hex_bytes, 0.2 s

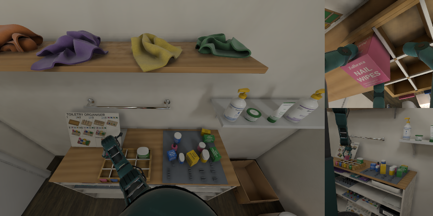R -364 795 359, -15 99 -7, 46 1 -89, 70, tips 0 -43 153, 42 24 153, -33 19 152. Base. Head 8 44. Camera 884, 0 69 72, 100 0 0

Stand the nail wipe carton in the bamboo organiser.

8038038008008008008878007B980C80080080078D839816800800800800800
